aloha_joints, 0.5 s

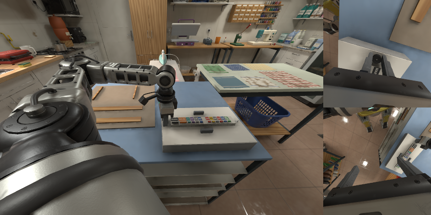R joints 158 17 -106 85 -26 104 -113, 279 -42 443, 0 0 -100, 0 100 0, 110. L joints 85 78 -88 128 88 -89 14, 333 306 77, 0 0 -100, 58 82 0, 25. Torso joints 454. Base. Head 48 39. Camera 97 64 428, 52 58 -63, 74 -67 0
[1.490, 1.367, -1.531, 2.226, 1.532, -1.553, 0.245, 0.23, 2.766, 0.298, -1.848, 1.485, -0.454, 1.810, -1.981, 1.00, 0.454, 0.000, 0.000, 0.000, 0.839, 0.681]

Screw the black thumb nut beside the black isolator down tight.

[1.463, 1.366, -1.497, 2.217, 1.530, -1.559, -0.511, 0.19, 2.767, 0.299, -1.848, 1.487, -0.454, 1.809, -1.981, 1.00, 0.454, 0.000, 0.000, 0.000, 0.839, 0.680]
